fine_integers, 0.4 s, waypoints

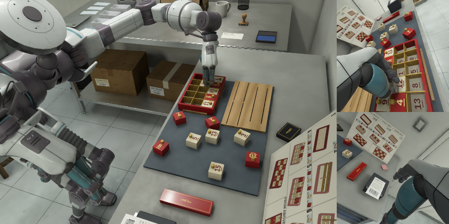R 590 -416 283, -1 0 -100, 100 0 -1, 119, tips 21 -14 152, 30 130 154, 6 130 155. L 690 352 65, -1 5 -100, -39 92 5, 0, tips 22 -48 153, 33 -67 155, 9 -68 155. Base. Camera 957 -644 765, -33 69 -65, 93 36 -9
59047,-41591,28284,-22171,-22153,109,11900,2131,-1358,15191,2993,12958,15361,575,13026,15452,69005,35166,6479,-6237,30777,739,0,2225,-4778,15284,3339,-6667,15470,892,-6831,15470,0,0,0

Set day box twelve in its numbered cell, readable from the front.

59031,-41610,28382,-22223,-22212,1,11900,2124,-1353,15192,2996,12954,15362,572,13023,15453,69015,35178,6420,-6214,30790,645,1448,2114,-4015,15266,3349,-7624,15411,889,-7562,15432,50,111,-3
